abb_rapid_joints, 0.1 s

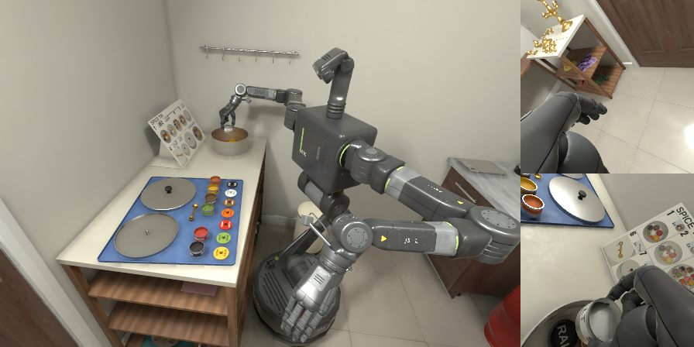R joints 94 122 -89 94 116 -67 -48, 208 -632 174, 1 0 -100, 97 25 1, 31, tips 15 15 124, 15 77 125, 6 45 63, -10 42 56, -22 42 51. L joints 83 97 -82 124 62 -65 53, 377 452 168, 0 0 -100, -94 -34 0, 96, tips 15 12 123, 21 -106 124, 4 -106 125, -13 -107 122, -28 -104 102. Torso joints 327. Base. Camera 620 681 747, -37 -75 -55, -91 41 5
T_ROB_R: MoveAbsJ [93.6,122.5,-88.8,93.8,115.8,-66.8,-47.9], vmax, fine, tool0;
T_ROB_R: g_MoveTo 31.3;
T_ROB_R: Set_thumb [14.9,14.8,124.5];
T_ROB_R: Set_index [15.4,77.3,125.4];
T_ROB_R: Set_middle [6.3,44.9,62.9];
T_ROB_R: Set_ring [-10.0,42.2,56.3];
T_ROB_R: Set_little [-21.8,41.6,51.4];
T_ROB_L: MoveAbsJ [83.0,96.9,-81.5,123.8,62.4,-65.3,53.2], vmax, fine, tool0;
T_ROB_L: g_MoveTo 96.0;
T_ROB_L: Set_thumb [15.1,12.0,123.1];
T_ROB_L: Set_index [21.1,-105.7,124.2];
T_ROB_L: Set_middle [4.0,-106.2,125.3];
T_ROB_L: Set_ring [-12.5,-106.9,121.6];
T_ROB_L: Set_little [-28.1,-104.4,102.2];
Set_torso [327.1];
Set_base [0.0,0.0,0.0];

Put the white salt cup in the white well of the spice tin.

T_ROB_R: MoveAbsJ [94.8,120.7,-90.2,81.9,118.3,-71.1,-57.7], vmax, fine, tool0;
T_ROB_R: g_MoveTo 16.0;
T_ROB_R: Set_thumb [16.0,36.2,121.2];
T_ROB_R: Set_index [16.9,56.4,121.3];
T_ROB_R: Set_middle [6.3,44.9,62.8];
T_ROB_R: Set_ring [-10.4,41.7,56.8];
T_ROB_R: Set_little [-21.3,41.2,51.7];
